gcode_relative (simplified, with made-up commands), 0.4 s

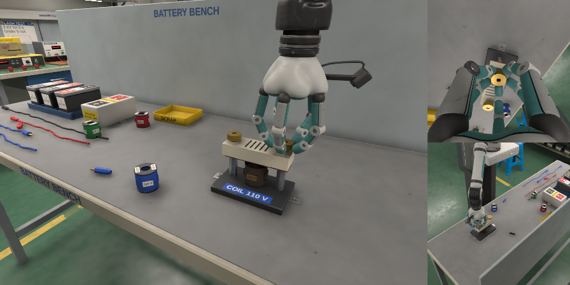R 499 -469 942, 0 0 -100, -83 55 0, 31, tips 0 -23 146, 23 -7 147, 14 19 146, -14 19 147, -23 -7 147. Base. Camera 95 -588 1128, 74 52 -42, 57 -82 -1

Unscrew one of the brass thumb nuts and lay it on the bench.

G91 G1 X-0.7 Y-0.1 Z0.6 A0.0 B-0.1 C16.3 S11.7
M100 (thumb) 0.0 1.4 -1.1
M100 (index) -6.9 1.4 -1.9
M100 (middle) -3.1 -4.8 -1.7
M100 (ring) 2.5 -4.2 -1.5
M100 (little) 5.4 1.5 -1.3
